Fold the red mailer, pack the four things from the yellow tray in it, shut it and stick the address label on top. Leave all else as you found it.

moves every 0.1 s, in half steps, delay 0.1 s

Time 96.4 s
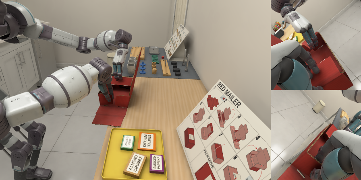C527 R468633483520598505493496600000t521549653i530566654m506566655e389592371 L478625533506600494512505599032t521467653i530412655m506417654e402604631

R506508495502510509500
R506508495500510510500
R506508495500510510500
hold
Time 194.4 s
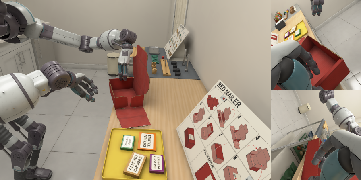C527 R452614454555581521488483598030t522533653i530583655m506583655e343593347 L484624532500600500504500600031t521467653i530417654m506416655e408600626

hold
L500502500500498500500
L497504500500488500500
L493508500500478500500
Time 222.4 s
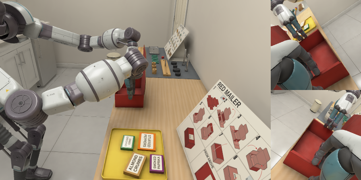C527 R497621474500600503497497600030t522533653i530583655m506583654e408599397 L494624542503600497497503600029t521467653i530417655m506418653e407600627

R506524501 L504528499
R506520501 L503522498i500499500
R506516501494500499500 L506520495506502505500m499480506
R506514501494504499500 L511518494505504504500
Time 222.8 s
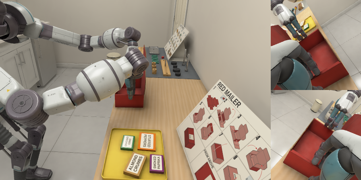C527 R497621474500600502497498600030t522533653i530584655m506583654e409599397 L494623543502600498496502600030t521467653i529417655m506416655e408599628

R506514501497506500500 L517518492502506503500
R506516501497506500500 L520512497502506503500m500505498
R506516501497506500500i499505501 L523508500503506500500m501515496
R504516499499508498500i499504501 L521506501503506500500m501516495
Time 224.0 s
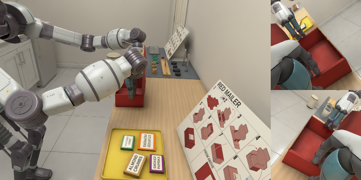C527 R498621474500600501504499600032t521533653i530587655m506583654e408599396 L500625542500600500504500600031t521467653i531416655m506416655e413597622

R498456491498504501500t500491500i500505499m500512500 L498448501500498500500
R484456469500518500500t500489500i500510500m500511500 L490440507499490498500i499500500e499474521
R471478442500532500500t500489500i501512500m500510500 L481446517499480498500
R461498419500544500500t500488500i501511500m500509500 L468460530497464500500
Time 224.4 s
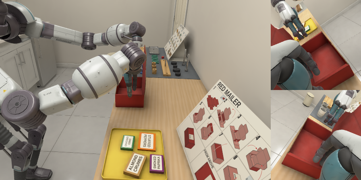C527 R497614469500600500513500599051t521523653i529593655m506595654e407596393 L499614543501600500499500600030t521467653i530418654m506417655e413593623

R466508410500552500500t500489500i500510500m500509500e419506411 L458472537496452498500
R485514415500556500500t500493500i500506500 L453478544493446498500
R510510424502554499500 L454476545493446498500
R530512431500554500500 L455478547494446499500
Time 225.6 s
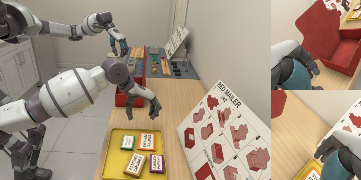C527 R512619422499600501598501521074t521511653i530605655m506605654e386597371 L476599565508600495417509556030t521467653i529417655m506417655e378587661

R547510443496550498500e518494514
R526506468498530497500
R508502491
R498502501497500500500
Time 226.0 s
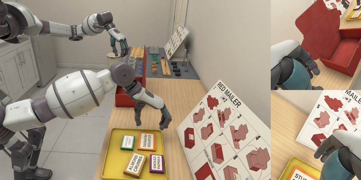C527 R520621412500600501600500492074t521511653i530605655m506605654e390596374 L476599565508600495418509556030t521467653i529417655m506417655e378587660

hold
R501502502
hold
hold
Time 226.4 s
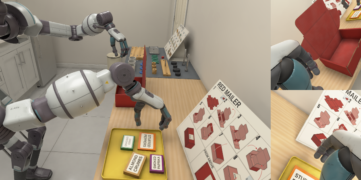C527 R520621413500600500600500492074t521511653i530605655m506605654e390597374 L476599565508600495418509556030t521467653i529417655m506417655e378587660

R497498500
hold
hold
hold
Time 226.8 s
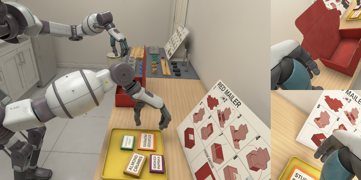C527 R519621413500600500600500492074t521511653i530605655m506605654e390597374 L476599565508600495418509556030t521467653i529417655m506417655e378587660

R498540497
R495576494500500497500
R495580494
R496556495
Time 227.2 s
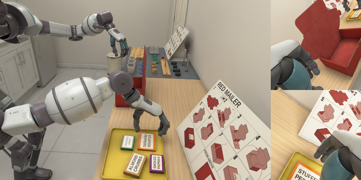C527 R519631412501600500600499492074t521511653i530605655m506605654e387600373 L476599565507600495418509556030t521467653i529417655m506417655e378587660

R499544498
R498538501
R498524501
hold
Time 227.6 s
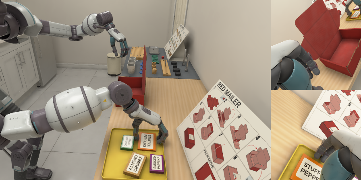C527 R519640412501600500600499492074t521511653i530605655m506605654e385604374 L476599565508600495418509556030t521467653i529417655m506417655e378587660

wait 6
R500502497
R502504499
R500504500
hold
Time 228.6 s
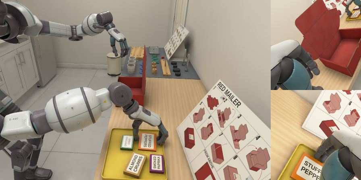C527 R519640411501600500600499492074t522511653i530605655m506605654e385605374 L476599565508600495418509556030t521467653i529417655m506417655e378587660

hold
R500498500t500504500i500498500m500498500
R500492500t500507500i500495500m500495500
R500490500i500495500
Rt500505500i500495500m500495500
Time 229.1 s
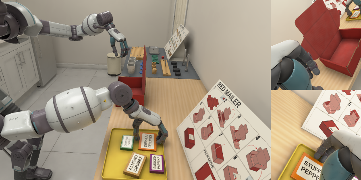C527 R519639411501600500600499492067t521515653i530602655m506602654e385604374 L476599565507600495418509556030t521467653i529417655m506417655e378587660

R500500500t500504500i500495500m500495500
Ri500495500m500495500
Rt500503500i500495500m500495500
Rt500504500i500495500m499500500
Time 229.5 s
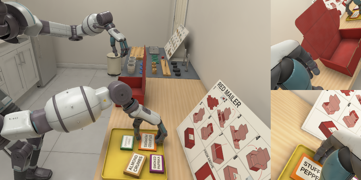C527 R519639411501600500600499492058t521519653i530596655m506597654e385604374 L476599565508600495418509556030t521467653i529417655m506417655e378587660

Ri500495500m500501500
Rt500504500i500495500
Rt500504500i500499500
Rt500504500
Rt500504500i500501500
Ri500497500m500499500
Rt501512498i500490498m500495499
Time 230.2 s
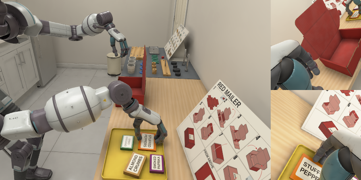C527 R519639411501600500600499492052t521523653i530593655m506597655e385604374 L476599565508600495418509556030t521467653i529417655m506417655e378587660

Rt502521496i500484497m500492498
Rt502525494i500482496m500492498
hold
R500504500
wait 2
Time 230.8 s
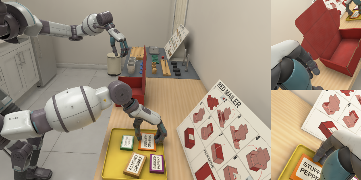C527 R519639411501600500600499492051t521523653i530593655m506596654e385604374 L476599565508600495418509556030t521467653i529417655m506417655e378587660

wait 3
R500482503
R497458512e508480494
R488442537500498500500
R479442564500496500500
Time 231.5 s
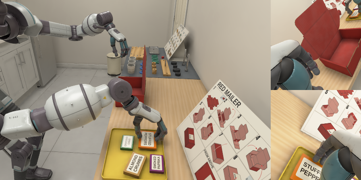C527 R518635412501600500600499492051t520523653i530593655m506597654e386602373 L476599565507600495418509556030t521467653i529417655m506417655e378587660

R468448580500496500500
R462452585500496503500
R448464583500494503500
R438472580501494502500
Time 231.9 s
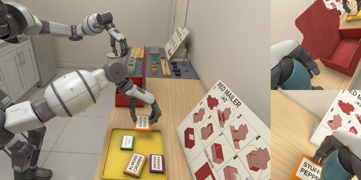C527 R512623428501600500600499495051t520523653i530592655m506597654e388601375 L476599565507600495418509556030t521467653i529417655m506417655e378587660

R431480578501494502500e496502498
R430480579500494503500
R436482581500494503500
R449488587
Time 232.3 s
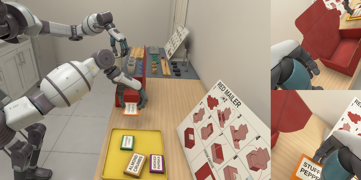C527 R497618445502600500600498499051t520523653i530592655m506597654e387602375 L476599565508600495418509556030t521467653i529417655m506417655e378587660

R471492593501498504500
R489496601e550510555
R504498608501498502500e556506566
R511500610
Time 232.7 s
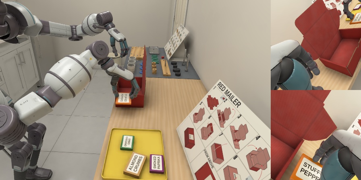C527 R490616465500600500600500501051t520523653i530592655m506597654e394605383 L476599565508600495418509556030t521467653i529417655m506417655e378587660

R513498609
R512502607
R512506604e547504577
R511518597e538504572
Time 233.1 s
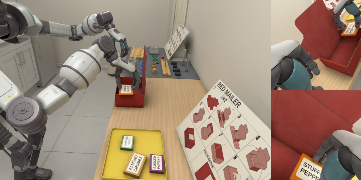C527 R492616489500600501600500502051t520523653i530592655m506597654e406607400 L476599565507600495418509556030t521467653i529417655m506417655e378587660

R511546580
R513572560
R508590534
R504586515
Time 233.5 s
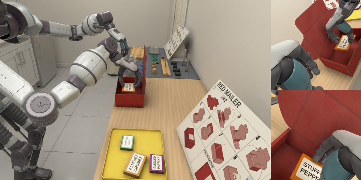C527 R495625507499600500600501502051t520523653i530592655m506597654e411611414 L476599565507600495418509556030t521467653i529417655m506417655e378587660

R500562503e482524496
R499536498e490510493
R499514498
hold
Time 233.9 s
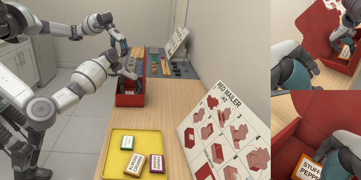C527 R496638509500600500600500502051t520523653i530592655m506597654e408616415 L476599565508600495418509556030t521467653i529417655m506417655e378587660

R500504500
hold
Rt503524495
R500502500t503516497i500490498m500496499
R500500500t502500500i500504500m500504500
Rt502488500i500513500m500509500
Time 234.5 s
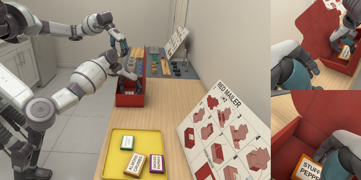C527 R496639509500600501600500502052t520523653i530592655m506597654e407616415 L476599565508600495418509556030t521467653i529417655m506417655e378587660

R500498500t501485500i500514500m500510500
Ri500514500m500508500
R502492499t500495500i500505500m500505500
R502464499i499500500
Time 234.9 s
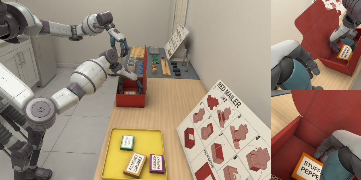C527 R495638509500600501600500502077t521510653i530608655m506607654e407616415 L476599565508600495418509556030t521467653i529417655m506417655e378587660

R499432496i500498500
R492410476
R486408453m500499500e509458463
R486432420m500498500
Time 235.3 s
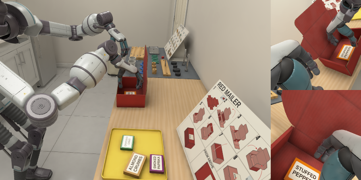C527 R494623506500600501600500502078t521510653i530606655m506608654e410612414 L476599565507600495418509556030t521467653i529417655m506417655e378587660

R485464395
R486490377
R488498373e444488404
R488500373
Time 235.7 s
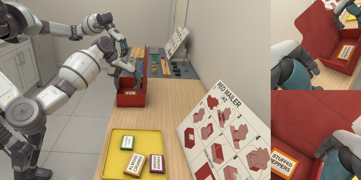C527 R491616483500600501600500502077t521510653i530606655m506607654e404607398 L476599565508600495418509556030t521467653i529417655m506417655e378587660

R488500373
R491502373
R499504374498502501500e436478426
R511508373498506501500e444476437
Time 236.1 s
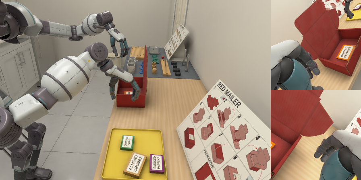C527 R489616455500600500600500502077t521510653i530606655m506607654e390604378 L476599565508600495418509556030t521467653i529417655m506417655e378587660

R519510374500508500500e450478448
R523514376501510502500e453482455
R526512377500510500500e460480460
R526514377500510500500
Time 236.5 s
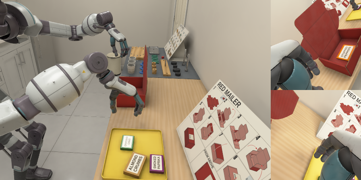C527 R494619428500600501600500496077t521510653i530606655m506607654e378600366 L476599565508600495418509556030t521467653i529417655m506417655e378587660

R524512383499508498500
R515506428499506498500
R505502476
hold
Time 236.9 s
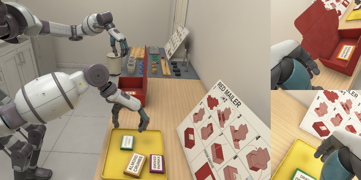C527 R498621408500600501600500491077t521510653i530606655m506607654e372597360 L476599565508600495418509556030t521467653i529417655m506417655e378587660

hold
hold
hold
R496540495
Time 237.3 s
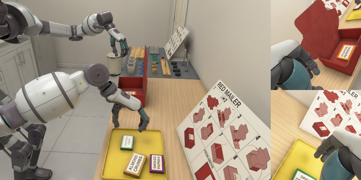C527 R498621408500600500600500491077t521510653i530606655m506607654e372597360 L476599565508600495418509556030t521467653i529417655m506417655e378587660

R494576495500500497500
R495580496
R498556497
R497544500
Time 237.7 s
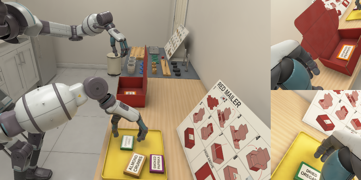C527 R497634407501600500600499490077t521510653i530606655m506607654e368601360 L476599565508600495418509556030t521467653i529417655m506417655e378587660

R498538501e492506499
R500524500
hold
hold
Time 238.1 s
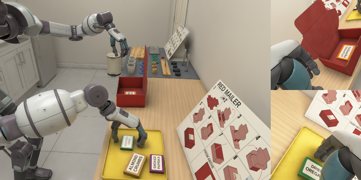C527 R497640407501600500600499490077t521510653i530606655m506607654e367603360 L476599565508600495418509556030t521467653i529417655m506417655e378587660

hold
Rt500503500i500497500m500497500
Rt500505500i500495500m500495500
Rm500495500
R500502500t500505500i500495500m500495500
Rt500505500i500495500m500495500
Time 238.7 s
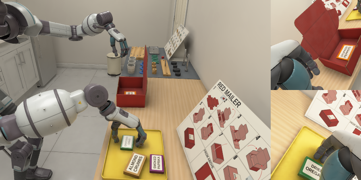C527 R497640407501600500600499490069t521512653i530602655m506602654e367603360 L476599565508600495418509556030t521467653i529417655m506417655e378587660

Ri500495500m500495500
Rt500504500i500495500m500495500
Rt500504500i500495500m500495500
Rt500505500i500495500m500495500
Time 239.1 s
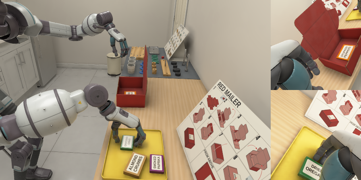C527 R497640407501600500600499491060t521516653i530596655m506596654e367603360 L476599565508600495418509556030t521467653i529417655m506417655e378587660

Ri500495500m500495500
Rt500505500i500495500m500495500
Rt500505500i500494500m500495500
Rt500505500i500494500m500495500
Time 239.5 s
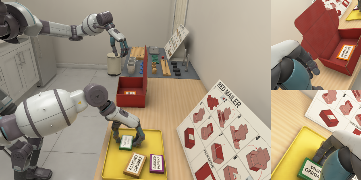C527 R497640407501600500600499491051t521519653i530590655m506590655e367603360 L476599565508600495418509556030t521467653i529417655m506417655e378587660

Rt500501500i500499500m500499500
Rt500507499i500497499m500499499
Rt501514498i500493498m500497498
Rt501519497i500490497m500495498
hold
Rt501518497i500489498m500494499
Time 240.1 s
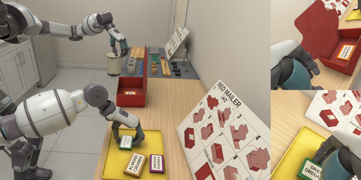C527 R497640407501600500600499490048t521520653i530588654m506588654e367603360 L476599565508600495418509556030t521467653i529417655m506417655e378587660

hold
hold
R500474507499498498500
R500446523
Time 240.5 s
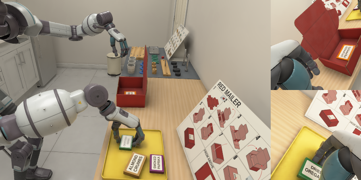C527 R497640407501600500600499490047t521521653i530588654m506588654e367603360 L476599565508600495418509556030t521467653i529417655m506417655e378587660

R497428555500496500500
R494428588
R491438610500494503500
R487450618498490501500e554500537
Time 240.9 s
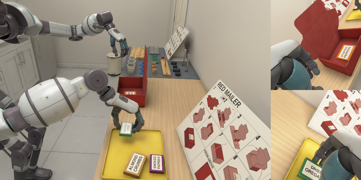C527 R496627418501600500600499493047t521521653i530588655m506588654e372601363 L476599565508600495418509556030t521467653i529417655m506417655e378587660

R483462622498490501500e553502540
R479470624501490502500e554508547
R482480627502492503500e559514558
R492482627501494502500e564514567
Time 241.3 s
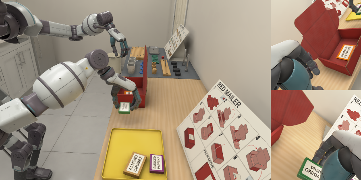C527 R492618445501600500600499500047t521521653i530588655m506588654e384602372 L476599565507600495418509556030t521467653i529417655m506417655e378587660

R503492629e568516579
R511496630e569514586
R513500631e568510592
R513502629e562508594
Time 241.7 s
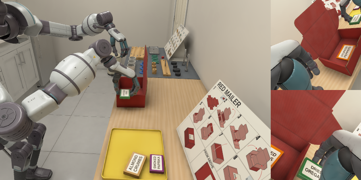C527 R492616473500600500600500502047t521521653i530588655m506588654e398605389 L476599565507600495418509556030t521467653i529417655m506417655e378587660

R512506624e555508594
R512518614e543510588
R513546589e522520569
R512572561e502530546
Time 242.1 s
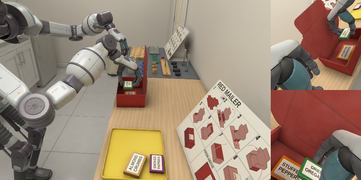C527 R495617500499600500600501502047t521521653i530588655m506588654e410607409 L476599565507600495418509556030t521467653i529417655m506417655e378587660

R507586532e487538523
R504582512e481536505
R501562502e482526496
R499534498
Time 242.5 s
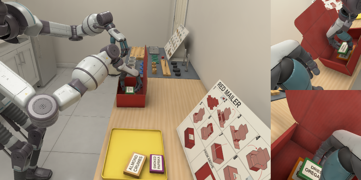C527 R497634509499600500600501502047t521521653i530588655m506588654e410614416 L476599565507600495418509556030t521467653i529417655m506417655e378587660

R499512498
hold
R500504500
hold
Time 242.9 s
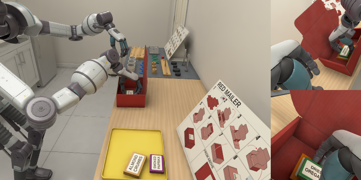C527 R497638509500600501600500502047t521521653i530588655m506588654e408616415 L476599565508600495418509556030t521467653i529417655m506417655e378587660

Rt502513499i499492499m500495499
R500502500t501504500i500497500m500498500
R500500500t500499500i500501500m500501500
R500498500
Ri500501500m500502500
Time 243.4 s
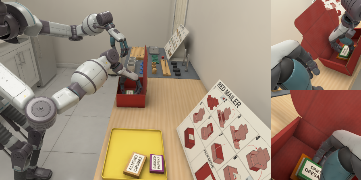C527 R497638509500600501600500502049t522519653i530588655m506589655e408616415 L476599565508600495418509556030t521467653i529417655m506417655e378587660

Rt500500499i500501500
R500492500t500498500i500503500m500503500
R500462497t500494500i500510500m500508500
R500428493t500491501i500513500m500512500
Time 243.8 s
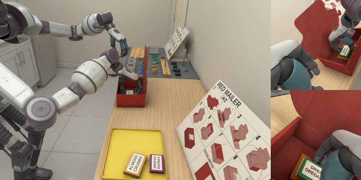C527 R497637509500600500600500502052t521518653i530591655m506591655e408616415 L476599565507600495418509556030t521467653i529417655m506417655e378587660

R492410473t500492500i500511500m500511500
R484412447t500496500e506460458
R486438413t500500499e485468431
R488470389t500502500e463482415
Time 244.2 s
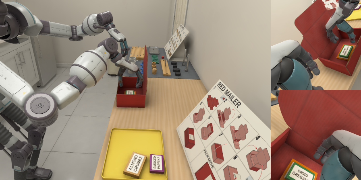C527 R495620503500600500600500502073t521510653i530603655m506603655e411609411 L476599565507600495418509556030t521467653i529417655m506417655e378587660

R487492374e449492408
R489498370e441492407
R489502370e438490409
R491498373e436484413
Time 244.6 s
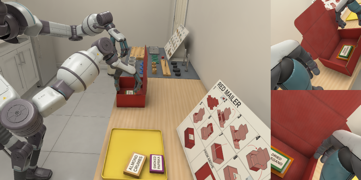C527 R492616477500600500600500503072t521512653i530604655m506604655e400606391 L476599565507600495418509556030t521467653i529417655m506417655e378587660

R495504372498504501500e436484423
R503502372500506500500e439480431
R511506373501510502500e445480441
R518508373500516500500e453482453
